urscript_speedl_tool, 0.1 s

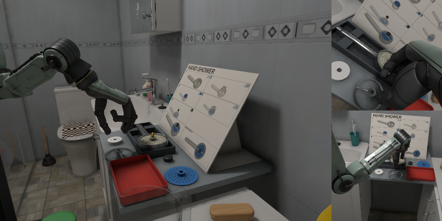R -163 247 662, 0 100 0, 92 0 38, 32, tips 19 31 148, 31 81 150, 8 82 150, -13 49 80. Base. Camera 342, -1 28 96, 100 2 0

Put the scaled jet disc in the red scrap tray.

speedl(in_tool([0.000, 0.000, 0.000, 0.00, 0.00, 0.00]), a=5)
rq_move(168)
set_thumb([-0.001, -0.084, 0.015])
set_index([-0.015, 0.105, 0.015])
set_middle([-0.005, -0.100, -0.080])
set_ring([0.000, 0.000, 0.000])
set_base([0.000, 0.000, 0.00])
